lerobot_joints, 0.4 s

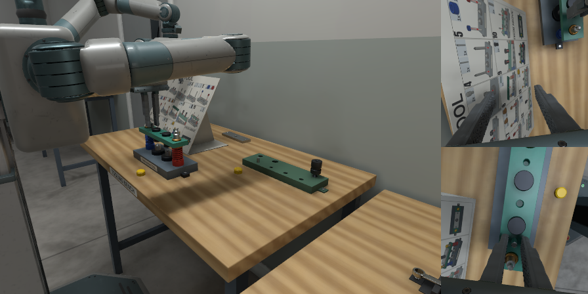R joints 94 6 -86 124 -84 92 25, 371 57 142, 0 -1 -100, -100 -6 0, 23. L joints 135 37 -124 109 122 -77 -29, 544 213 280, 0 0 -100, -100 -6 0, 70. Torso joints 663. Base. Camera -17 -908 399, 55 76 -33, 81 -59 0
{"right_j1.pos": 94.2, "right_j2.pos": 6.3, "right_j3.pos": -86.0, "right_j4.pos": 124.4, "right_j5.pos": -84.0, "right_j6.pos": 91.6, "right_j7.pos": 24.7, "right_grip.pos": 18, "left_j1.pos": 134.7, "left_j2.pos": 37.1, "left_j3.pos": -123.6, "left_j4.pos": 108.7, "left_j5.pos": 121.9, "left_j6.pos": -77.4, "left_j7.pos": -29.2, "left_grip.pos": 55, "t1.pos": 662.5, "forward.pos": 0.0, "left.pos": 0.0, "turn_left.pos": 0.0}

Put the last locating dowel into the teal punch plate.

{"right_j1.pos": 95.7, "right_j2.pos": 15.8, "right_j3.pos": -84.4, "right_j4.pos": 124.2, "right_j5.pos": -81.8, "right_j6.pos": 92.8, "right_j7.pos": 15.3, "right_grip.pos": 21, "left_j1.pos": 134.6, "left_j2.pos": 37.0, "left_j3.pos": -123.6, "left_j4.pos": 108.6, "left_j5.pos": 122.0, "left_j6.pos": -77.4, "left_j7.pos": -29.2, "left_grip.pos": 55, "t1.pos": 662.3, "forward.pos": 0.0, "left.pos": 0.0, "turn_left.pos": 0.0}
